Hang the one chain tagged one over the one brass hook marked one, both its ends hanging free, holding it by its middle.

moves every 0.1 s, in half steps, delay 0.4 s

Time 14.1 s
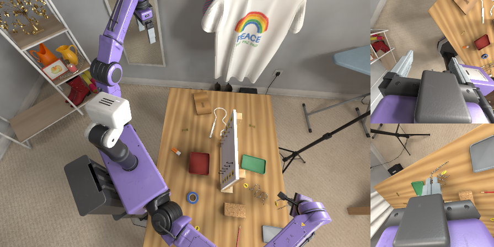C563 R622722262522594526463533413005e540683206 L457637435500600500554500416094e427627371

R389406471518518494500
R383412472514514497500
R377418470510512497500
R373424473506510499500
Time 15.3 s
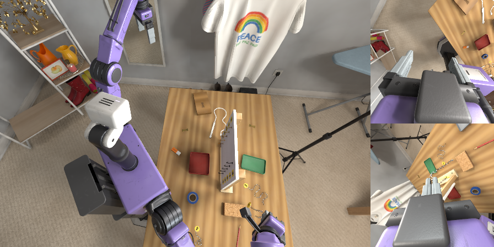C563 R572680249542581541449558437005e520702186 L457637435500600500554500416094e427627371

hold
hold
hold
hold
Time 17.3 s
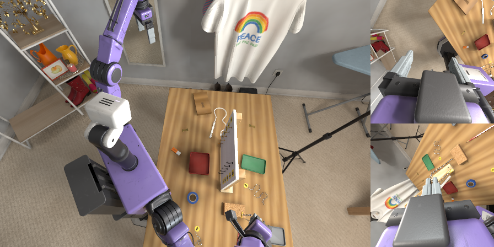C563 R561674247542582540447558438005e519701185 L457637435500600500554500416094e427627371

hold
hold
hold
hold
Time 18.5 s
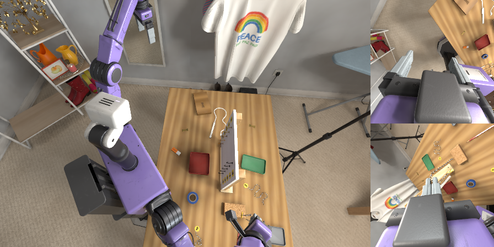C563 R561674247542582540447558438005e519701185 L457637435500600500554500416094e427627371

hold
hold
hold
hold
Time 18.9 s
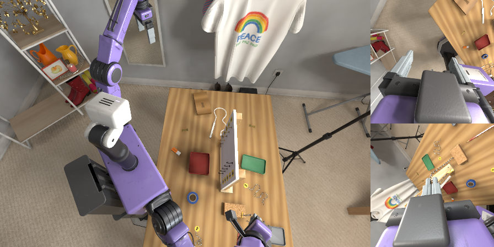C563 R561674247542582540447558438005e519701185 L457637435500600500554500416094e427627371

B499500501
B492500508
B480500522
B466499542
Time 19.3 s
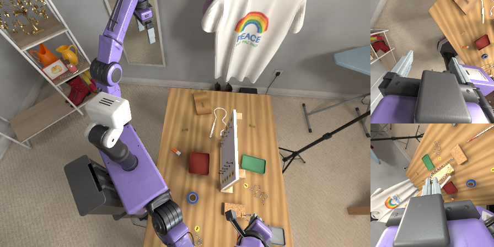C563 R561674247542582540447558438005e519701185 L457637435500600500554500416094e427627371

R490496497502500498500 L486496495 B454497562
L484496497 B445495573
R494496503 B439494577
B436493576
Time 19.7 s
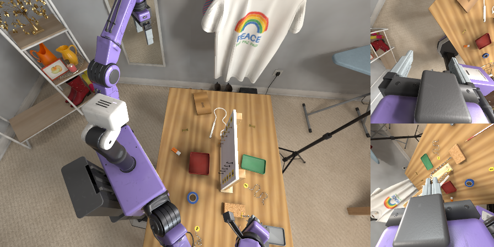C563 R558675246541582541447557437005e516701184 L452638433499600500555500417094e423627369

L502498496 B437493573
B442494565
B450495554
R504502502 L506502503 B461496541
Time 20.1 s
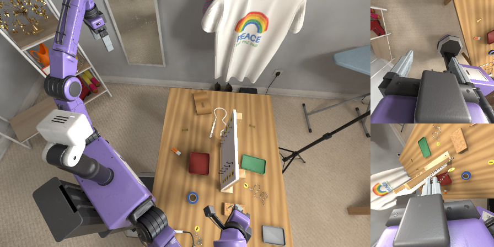C563 R544674256533581548460558429005e516701186 L404638420500600500570500429094e392627353

R506504501 B474496527
L510502505 B487497510
R506504501 L511502507
hold
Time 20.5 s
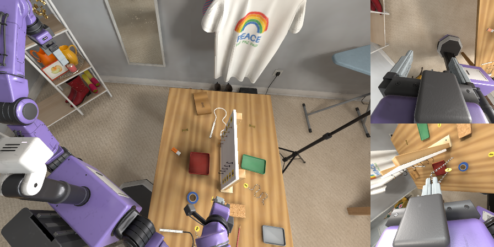C563 R529673262524581553474558423005e514701189 L362637397500600500582500443094e361627329

hold
hold
hold
B500500500
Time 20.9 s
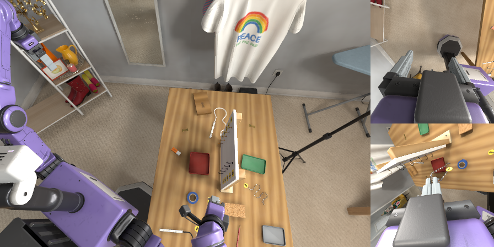C563 R527674262522581554476558422005e513701189 L356637393500600500583500445094e354627321

hold
hold
hold
hold
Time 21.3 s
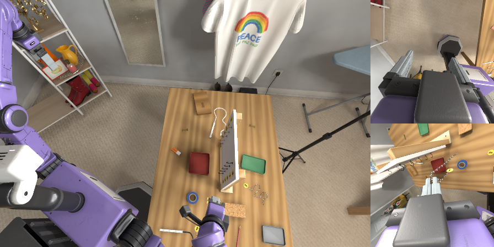C563 R527674262522581554476558422005e513701189 L356637393500600500583500445094e354627322

hold
hold
hold
hold
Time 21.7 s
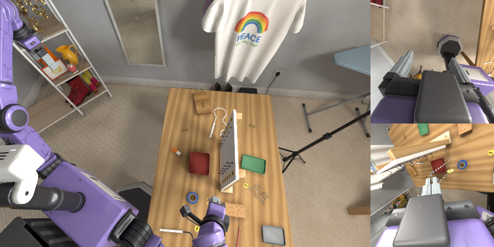C563 R527674262522581554476558422005e513701189 L356637393500600500583500445094e354627322

hold
hold
hold
hold
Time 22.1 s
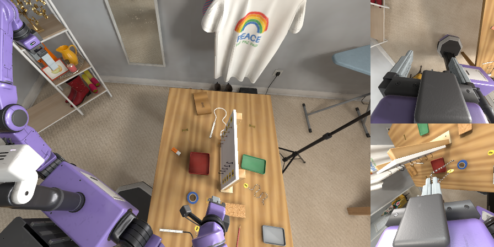C563 R527674262522581554476558422005e513701189 L356637393500600500583500445094e354627322

hold
hold
hold
hold
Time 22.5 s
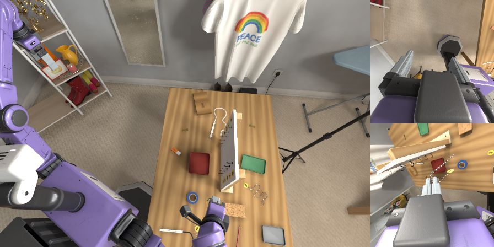C563 R527674262522581554476558422005e513701189 L356637393500600500583500445094e354627322

hold
hold
hold
hold
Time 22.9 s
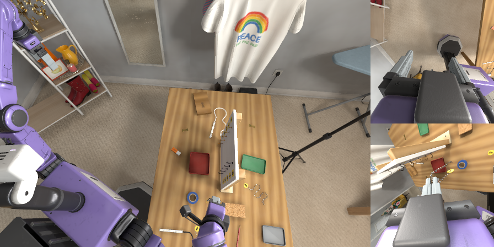C563 R527674262522581554476558422005e513701189 L356637393500600500583500445094e354627322

hold
hold
hold
hold
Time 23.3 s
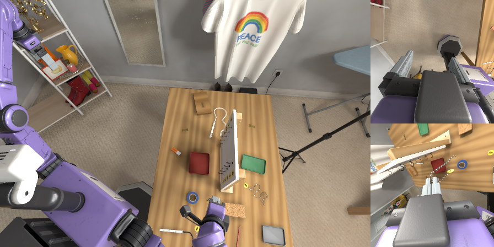C563 R527674262522581554476558422005e513701189 L356637393500600500583500445094e354627322

hold
hold
hold
hold
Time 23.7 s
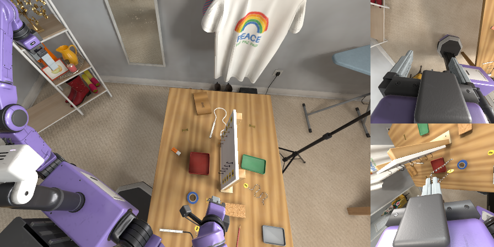C563 R527674262522581554476558422005e513701189 L356637393500600500583500445094e354627322

hold
hold
hold
hold
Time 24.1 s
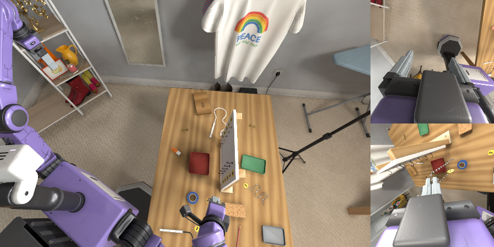C563 R527674262522581554476558422005e513701189 L356637393500600500583500445094e354627322

hold
hold
hold
hold
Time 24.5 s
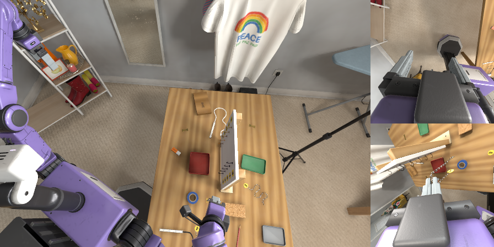C563 R527674262522581554476558422005e513701189 L356637393500600500583500445094e354627322

hold
hold
hold
hold
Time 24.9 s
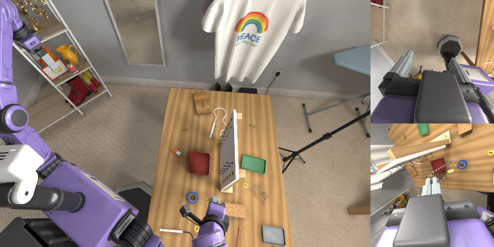C563 R527674262522581554476558422005e513701189 L356637393500600500583500445094e354627322

hold
hold
hold
hold
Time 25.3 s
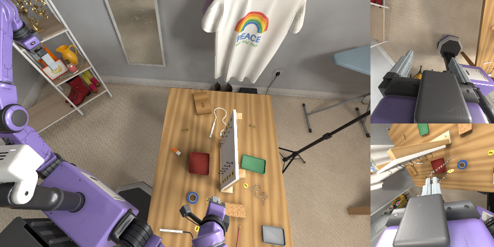C563 R527674262522581554476558422005e513701189 L356637393500600500583500445094e354627322

hold
hold
hold
hold
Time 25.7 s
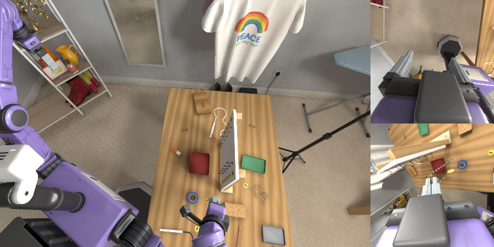C563 R527674262522581554476558422005e513701189 L356637393500600500583500445094e354627322

hold
hold
hold
hold
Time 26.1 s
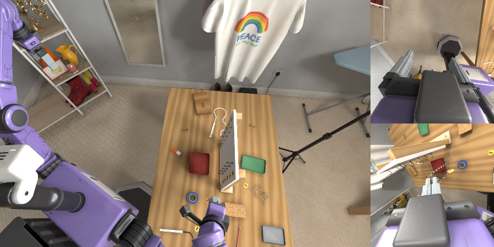C563 R527674262522581554476558422005e513701189 L356637393500600500583500445094e354627322

hold
hold
hold
hold
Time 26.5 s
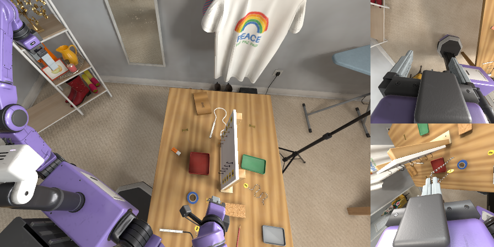C563 R527674262522581554476558422005e513701189 L356637393500600500583500445094e354627322

hold
R499500506502502498500
R499500514504506498500
R499502530505514494500
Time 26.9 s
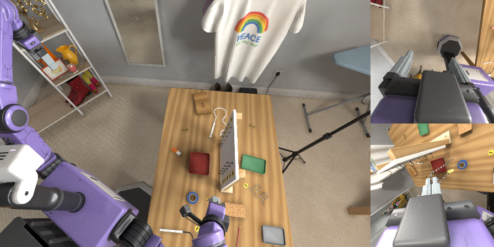C563 R527674262522581554476558422005e513701189 L356637393500600500583500445094e354627322

R498502546509520491500
R498504564511528487500
R497504577515534485500
R497504585516540481500
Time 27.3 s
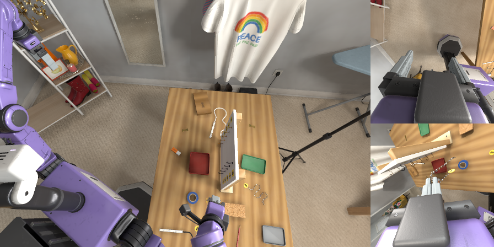C563 R527674263524580554475559423005e513701189 L356637393500600500583500445094e354627322

R495504587518542480500
R495504587520542480500
R495504585520542480500
R495504585520542478500
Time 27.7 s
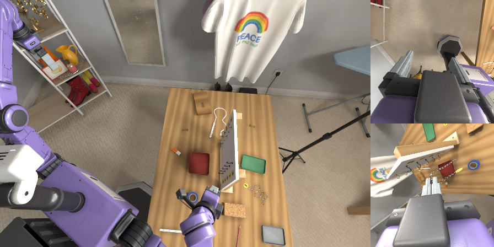C563 R527675272537576554468565431005e515699191 L356637393500600500583500445094e354627322

R495504585518542478500
R495504585518542478500e518416571
R495504585518542478500
R497504585518542478500
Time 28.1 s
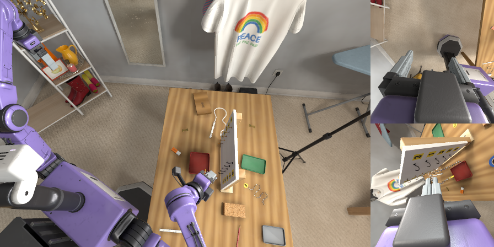C563 R526676287559564548460576448005e518689197 L356637393500600500583500445094e354627322

R497504585518542478500
R497506585518542478500
R497506585518542478500
R499506586516542479500
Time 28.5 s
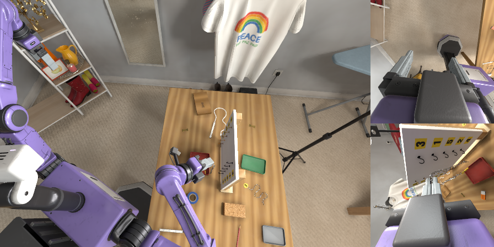C563 R526676300576553538459584465005e520675209 L356637393500600500583500445094e354627322

R502506588516542479500
R506508590514542477500
R508510590512542477500
R512510587510538477500
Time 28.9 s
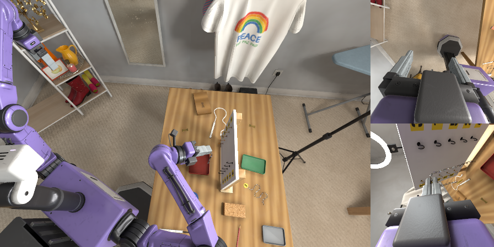C563 R526677312587542525462590480005e519664222 L356637393500600500583500445094e354627322

R515510581508534479500
R516510567507528483500
R516508551505522488500
R513504531
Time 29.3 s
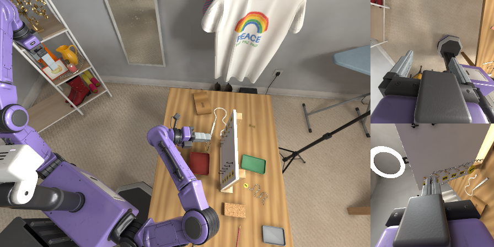C563 R527679327596529504471596496005e509652249 L356637393500600500583500445094e354627322

R508502517500506496500
hold
hold
hold
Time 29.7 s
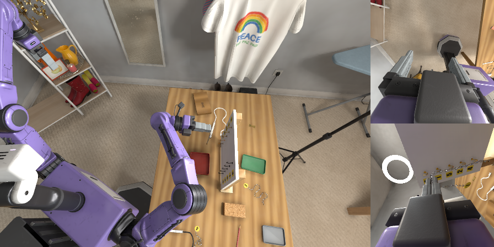C563 R529680336597522492478598502005e503651261 L356637393500600500583500445094e354627322

hold
hold
hold
hold
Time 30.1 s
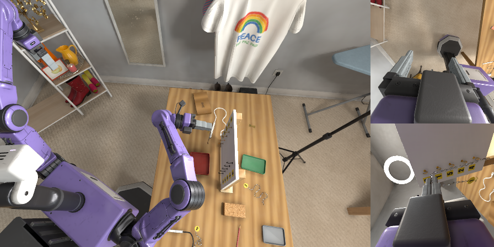C563 R530680338597520491480598502005e502652264 L356637393500600500583500445094e354627322

hold
hold
hold
hold
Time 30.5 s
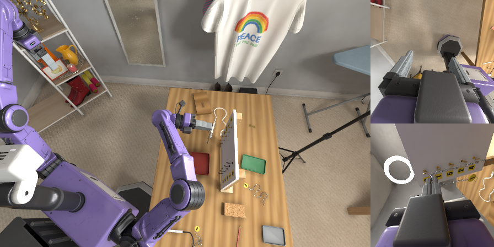C563 R530680338597521491480598502005e502652264 L356637393500600500583500445094e354627322

hold
hold
hold
hold
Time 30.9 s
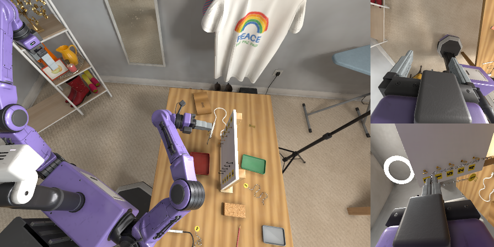C563 R530680338597521491480598502005e502652264 L356637393500600500583500445094e354627322

hold
hold
hold
hold
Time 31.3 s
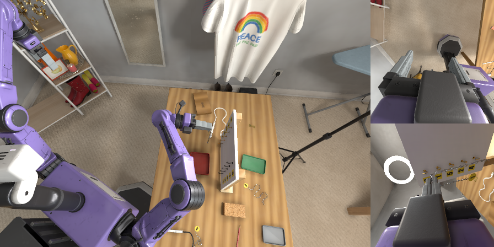C563 R530680338597521491480598502005e502652264 L356637393500600500583500445094e354627322

hold
hold
hold
hold
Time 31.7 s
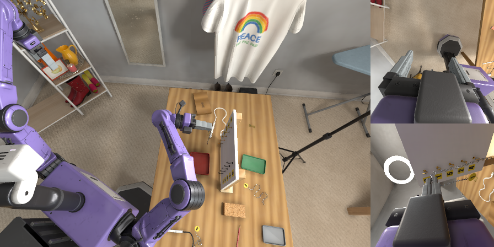C563 R530680338597521491480598502005e502652264 L356637393500600500583500445094e354627322

hold
hold
hold
hold
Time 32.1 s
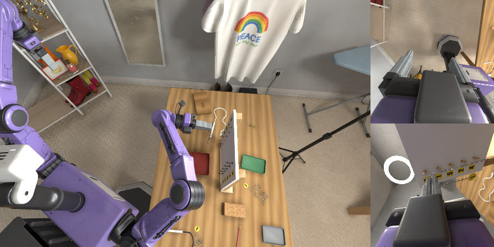C563 R530680338597521491480598502005e502652264 L356637393500600500583500445094e354627322

hold
hold
hold
hold
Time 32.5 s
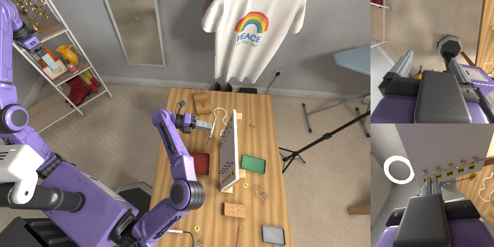C563 R530680338597521491480598502005e502652264 L356637393500600500583500445094e354627322

hold
hold
hold
hold
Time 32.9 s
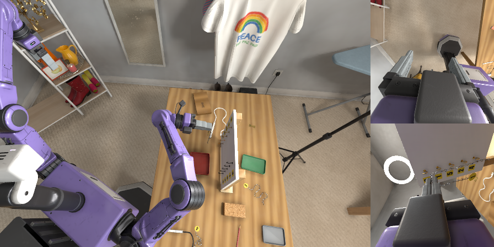C563 R530680338597521491480598502005e502652264 L356637393500600500583500445094e354627322

hold
hold
hold
R502500500
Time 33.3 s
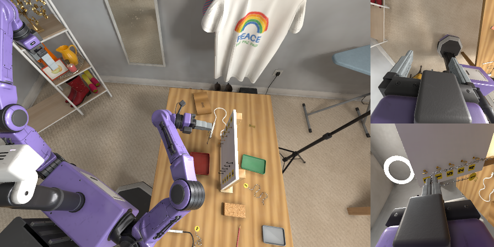C563 R530680338597521491480598502005e502652264 L356637393500600500583500445094e354627322

R510502497
R520504496500502500500
R534506495e521518492
R544508496
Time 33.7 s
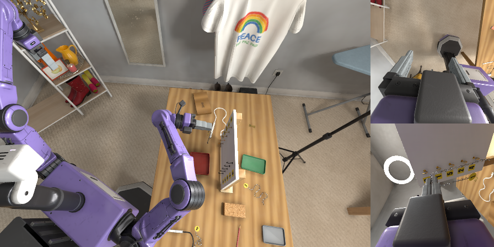C563 R530680338597521491480598502005e502652264 L356637393500600500583500445094e354627322

R552508496
R554510495502500500500
R552508496
R548508496
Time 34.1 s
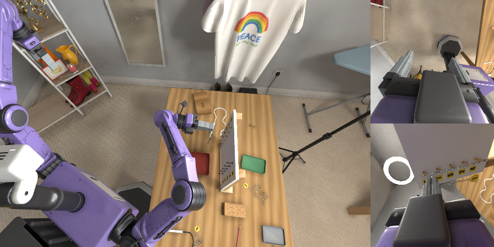C563 R533681337597521490479598502005e503653264 L356637393500600500583500445094e354627322

R544508496500502500500
R542508494
R538508497
R534508499
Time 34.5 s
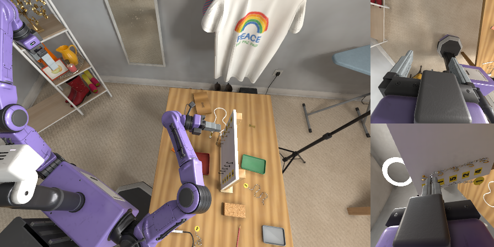C563 R542682336597521490479598503005e508657261 L356637393500600500583500445094e354627322

R529506508
R522504518
R512504527
R507502532498498502500
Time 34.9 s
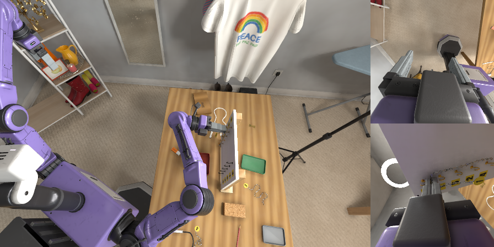C563 R548684336597521489479598503005e510660260 L356637393500600500583500445094e354627322

R504504526490500505500
R502508518483500508500
R499512510473502512500
R499516506465504515500
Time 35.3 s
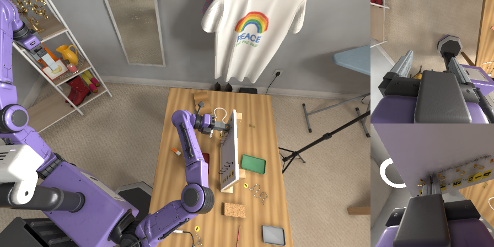C563 R551684339597521489479598503005e510662263 L356637393500600500583500445094e354627322

R496520502459506518500
R496520502458506520500
R496522500456506520500
R496520500456504522500
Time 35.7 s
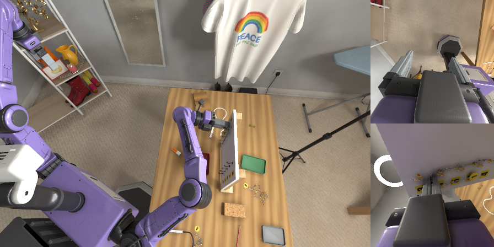C563 R551685342596524486475597493005e509662266 L356637393500600500583500445094e354627322

R496522498454506522500
R496520498454506522500
R496520498454506520500
R496520498456506520500
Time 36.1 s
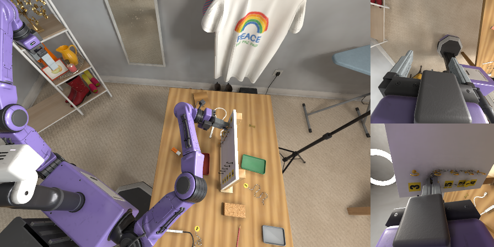C563 R551689342592530476464588470005e504662272 L356637393500600500583500445094e354627322

R498522496456508520500
R498524496458510520500
R496522496461512517500
R496518496465510515500
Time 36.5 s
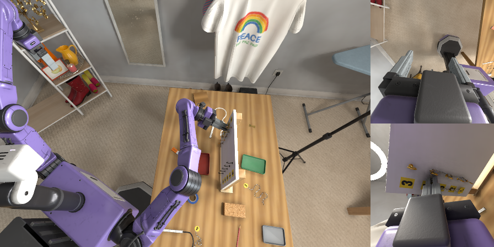C563 R550692342588532466454575453005e500662277 L356637393500600500583500445094e354627322

R496514496475508510500
R498510496483506508500
hold
R500502498494502503500
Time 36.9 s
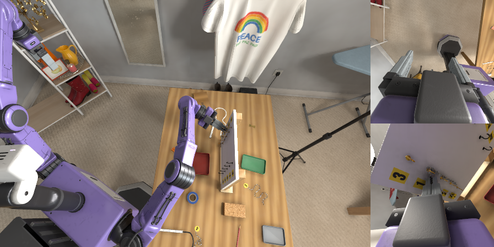C563 R550696341583532454444558441005e495665283 L356637393500600500583500445094e354627322

hold
R500500500
hold
hold
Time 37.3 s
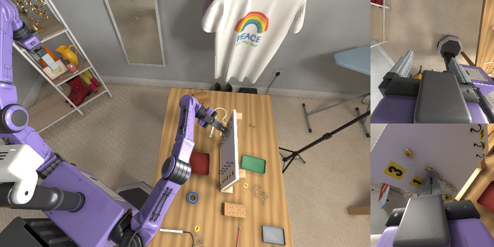C563 R550697341580530448440550437005e492668287 L356637393500600500583500445094e354627322

hold
hold
hold
hold
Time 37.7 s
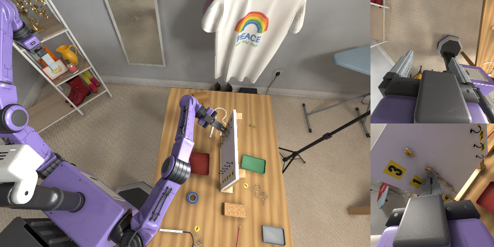C563 R550697341580530448440549437005e491668287 L356637393500600500583500445094e354627322

hold
hold
hold
hold
